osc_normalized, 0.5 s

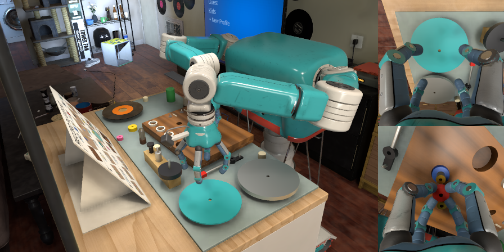R 416 75 82, 0 0 -100, -9 -100 0, 22, tips 0 -18 122, 18 0 122, 0 17 122, -17 0 122. L 572 294 136, 1 0 -100, 71 -71 1, 76, tips 0 45 123, 45 0 123, 0 -45 123, -45 0 123. Base. Camera 883 797 584, -42 -76 -49, -86 52 -6

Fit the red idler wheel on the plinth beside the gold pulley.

[-0.001, 0.000, -0.070, 0.000, 0.000, 0.000, 0.90, 0.000, 0.000, 0.000, 0.003, 0.000, 0.006, 0.000, 0.000, 0.000, 0.000, 0.000, 0.000, 0.000, 0.000, 0.000, 0.000, 0.000, 0.000, -0.21, 0.000, 0.000, 0.000, 0.000, 0.000, 0.000, 0.000, 0.000, 0.000, 0.000, 0.000, 0.000, 0.000, 0.000, 0.000]
